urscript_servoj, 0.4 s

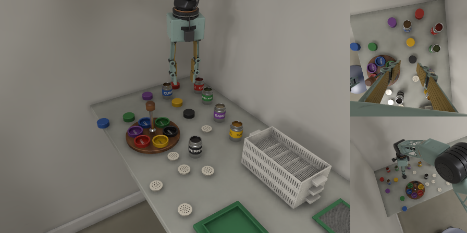R joints -16 50 76 5 52 120, 928 274 193, 0 7 -100, 96 -29 -2, 60. Torso joints 166. Camera 406 -578 694, 40 72 -57, 86 -50 -3
servoj([-0.2725, 0.8765, 1.3344, 0.0833, 0.9130, 2.0882])
rq_move(168)
set_torso([0.166])

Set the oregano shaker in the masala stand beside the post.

servoj([-0.2606, 1.0361, 1.0588, 0.1221, 0.9812, 2.0999])
